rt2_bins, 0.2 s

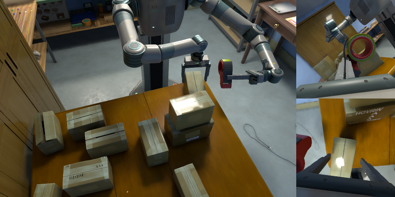R 483 92 161, 1 4 -100, -23 -97 -4, 122. L 564 261 210, -24 -97 0, -83 21 -52, 3. Base. Camera 1307 -360 1085, -63 12 -77, 24 97 -4

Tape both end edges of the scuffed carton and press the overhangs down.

0 129 133 130 126 130 128 12 128 128 128 128 128 128 255 128 128 128
